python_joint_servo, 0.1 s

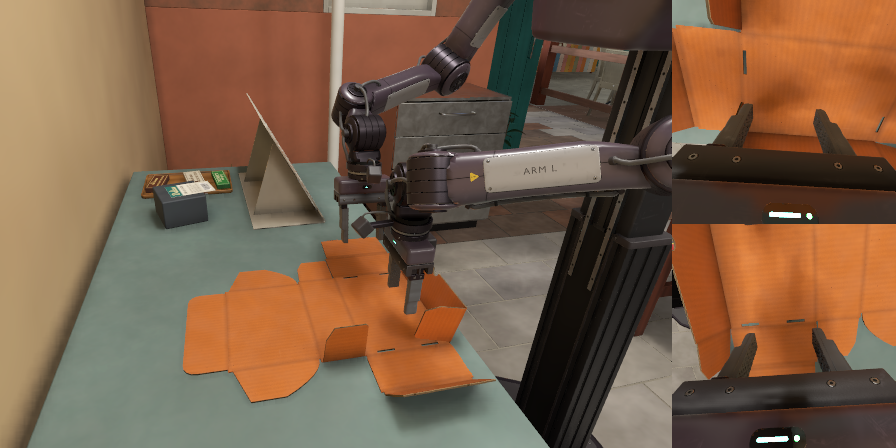R joints 18 21 -34 78 -70 -53 9, 423 -109 884, 1 16 -99, 100 -1 1, 64. L joints 18 13 -41 73 -61 -66 96, 402 63 855, 0 0 -100, -1 -100 0, 70. Torso joints 945. Base. Camera 694 659 1314, -24 -86 -45, -97 25 4
right.servo_j([0.308, 0.370, -0.597, 1.363, -1.223, -0.923, 0.166])
right.gripper.move(0.064)
left.servo_j([0.307, 0.224, -0.719, 1.266, -1.062, -1.149, 1.683])
left.gripper.move(0.070)
torso.move(0.945)
base.move(0.000, 0.000, 0.000)

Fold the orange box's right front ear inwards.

right.servo_j([0.178, 0.452, -0.574, 1.543, -1.262, -0.924, 0.244])
right.gripper.move(0.062)
left.servo_j([0.328, 0.232, -0.837, 1.164, -0.881, -1.052, 1.582])
